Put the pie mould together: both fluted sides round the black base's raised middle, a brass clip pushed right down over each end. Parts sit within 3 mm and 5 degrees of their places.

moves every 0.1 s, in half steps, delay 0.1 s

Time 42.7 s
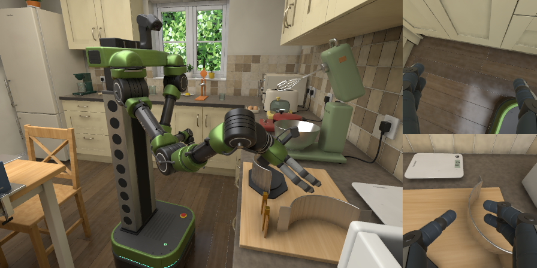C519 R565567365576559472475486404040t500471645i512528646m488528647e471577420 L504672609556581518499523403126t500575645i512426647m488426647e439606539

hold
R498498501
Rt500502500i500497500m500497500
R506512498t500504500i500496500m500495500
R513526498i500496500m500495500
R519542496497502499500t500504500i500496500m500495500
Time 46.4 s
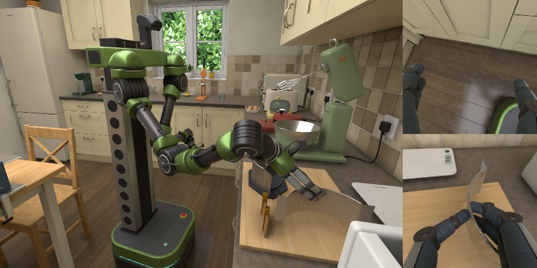C519 R572573365569559458457486411000t500492644i512507646m488505646e474581426 L504672609556581518499523403126t500575645i512426647m488426647e439606539

R532458529499550498500
R536462534499550498500
R536470538499550498500
R535474544499548498500
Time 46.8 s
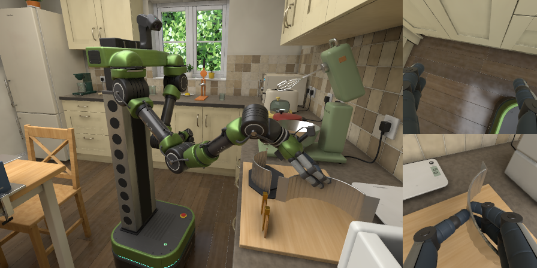C519 R577567369554558439433486427000t500492644i512507646m488505646e480582434 L504672609556581518499523403126t500575645i512426647m488426647e439606539

R533478550500548500500
R530482554500548500500
R525488558499550498500
R521494561499550498500
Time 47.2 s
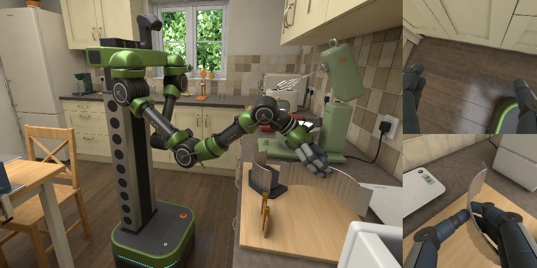C519 R583565377535559427415486449000t500492644i512507646m488505646e487580443 L504672609556581518499523403126t500575645i512426647m488426647e439606539

R513500564499550498500
R506504564498550501500
R498506564498550501500
R493508563500550500500
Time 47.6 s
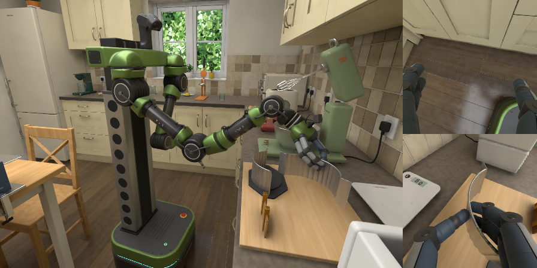C519 R584566388511558420404486476000t500492644i512507646m488505646e493578453 L504672609556581518499523403126t500575645i512426647m488426647e439606539

R487512562499548498500
R482514561499548498500
R478516559500550500500
R475516559500550500500
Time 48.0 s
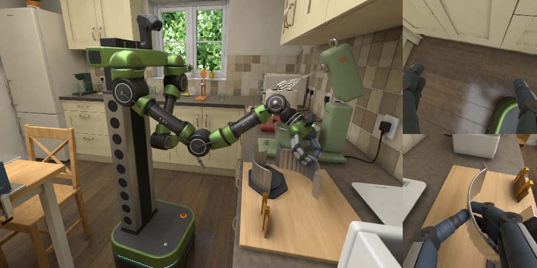C519 R581568398488558420401487505000t500492644i512507646m488505646e497576462 L504672609556581518499523403126t500575645i512426647m488426647e439606539

R472516558500550500500
R470518555498546501500
R475514544498540501500
R480510534500530500500
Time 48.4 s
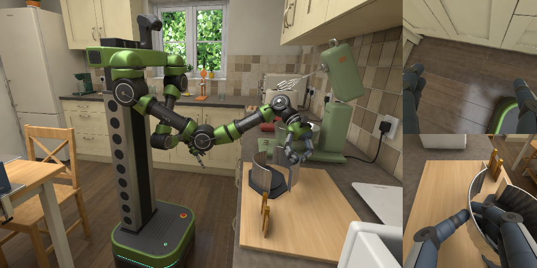C519 R576572407467558426406487532000t500492644i512507646m488505646e501573467 L504672609556581518499523403126t500575645i512426647m488426647e439606539

R488504521500518500500
Rt500525485m500475485
hold
R497498499
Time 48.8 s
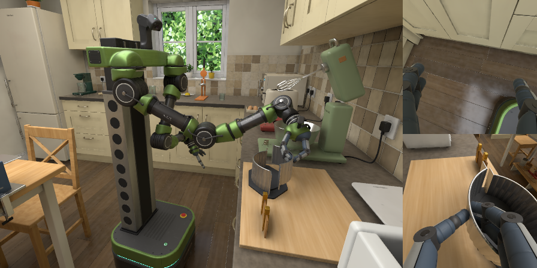C519 R575572410461558429409487539000t500492644i512507646m488505646e502571468 L504672609556581518499523403126t500575645i512426647m488426647e439606539

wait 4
R497500499
hold
R497500499
hold
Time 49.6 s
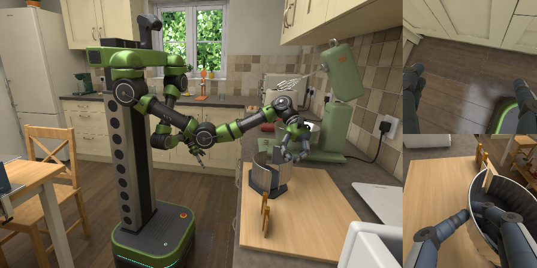C519 R574573410461558429409486539000t500492644i512507646m488505646e502572468 L504672609556581518499523403126t500575645i512426647m488426647e439606539

R497498499
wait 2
R494508499501500502500
R491518497502500503500
R483524497505500504500
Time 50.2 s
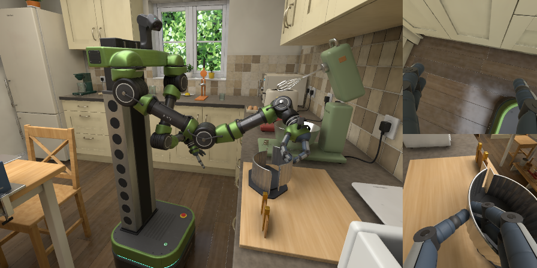C519 R574574409460558429409486539000t500492644i512507646m488505646e501572468 L504672609556581518499523403126t500575645i512426647m488426647e439606539

R479522498505500504500
R476518500
R477512502
R479506505
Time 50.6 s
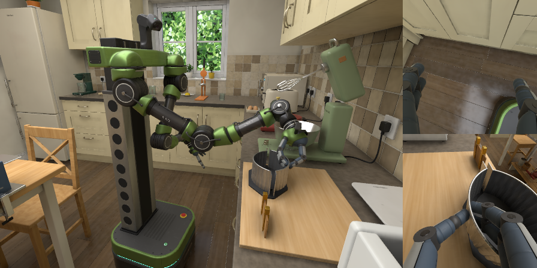C519 R570578409460559430409483538000t500492644i512507646m488505646e499576468 L504672609556581518499523403126t500575645i512426647m488426647e439606539

R483504504
hold
hold
hold
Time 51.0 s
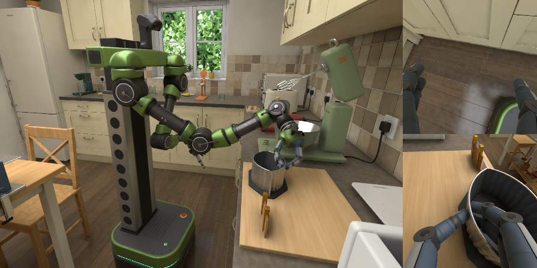C519 R569579409459559430409483538000t500492644i512507646m488505646e498578468 L504672609556581518499523403126t500575645i512426647m488426647e439606539

R496498501t500519490i500484492m500480489
R496496501t500507497i500494498m500493497
Rt500499500i500501500m500501500
R498496501t500498500i500502500m500502500
Rt500498500i500503500m500503500
Rt500497500i500504500m500504500
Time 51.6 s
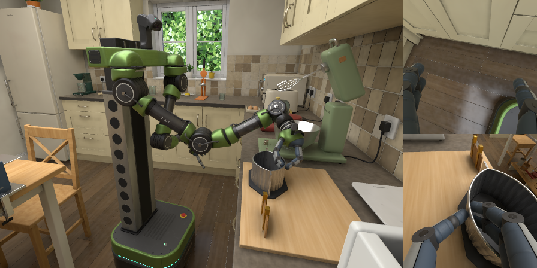C519 R569578409459559430409483538003t500489645i512509646m488507647e498578468 L504672609556581518499523403126t500575645i512426647m488426647e439606539

Rt500487500i500513500m500515500
Rt500478500i500520500m500522500
R497490499t500483501m500519500
R497472499
